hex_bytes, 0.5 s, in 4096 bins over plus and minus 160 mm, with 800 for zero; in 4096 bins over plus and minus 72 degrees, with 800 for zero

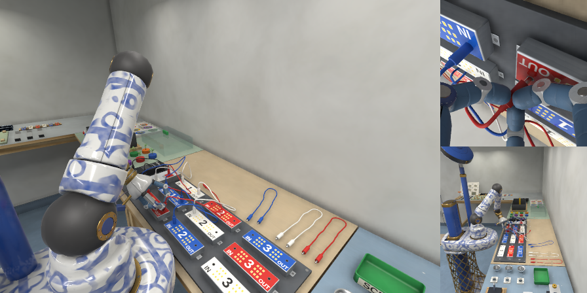R -192 483 625, 69 72 0, -26 24 94, 7, tips 0 -12 133, 8 4 128, -10 8 134. Base. Camera 538, 1 37 93, 100 -1 0

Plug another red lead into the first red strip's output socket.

82780C8017BF87B812FFF8008137F580080E7F98088057EA800800800
